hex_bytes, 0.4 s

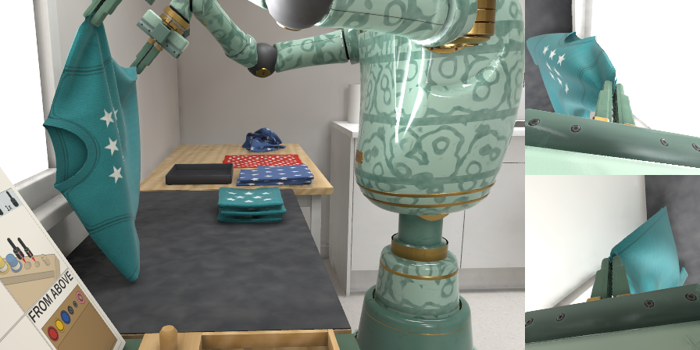R -289 -26 1155, -65 76 -4, 76 65 4, 3. L -278 -103 843, -65 76 -4, -76 -65 4, 4. Base. Camera 1180, 0 20 98, 100 1 0

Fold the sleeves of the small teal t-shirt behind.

8276E577473A80F7FBFF681B8758198C67EC7A2FE6800800800
